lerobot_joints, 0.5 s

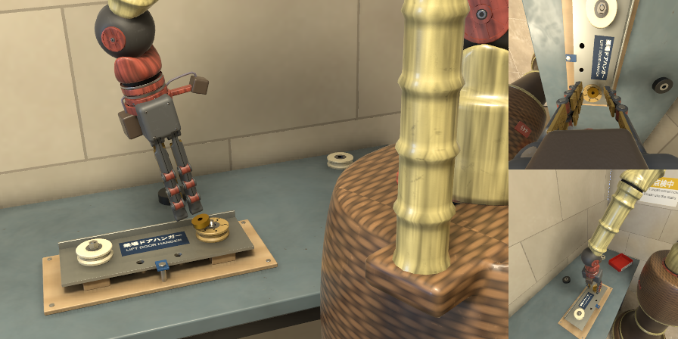R joints -18 18 38 99 -18 32 -40, 491 103 114, -4 -19 -98, 96 -27 1, 45. Torso joints 362. Camera -308 605 557, 71 -58 -39, -65 -76 -5
{"j1.pos": -18.0, "j2.pos": 18.5, "j3.pos": 37.6, "j4.pos": 98.8, "j5.pos": -18.2, "j6.pos": 32.0, "j7.pos": -40.3, "grip.pos": 34, "t1.pos": 362.4}

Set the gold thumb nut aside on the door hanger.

{"j1.pos": -18.5, "j2.pos": 18.6, "j3.pos": 37.9, "j4.pos": 99.3, "j5.pos": -23.7, "j6.pos": 33.7, "j7.pos": -43.4, "grip.pos": 38, "t1.pos": 362.4}
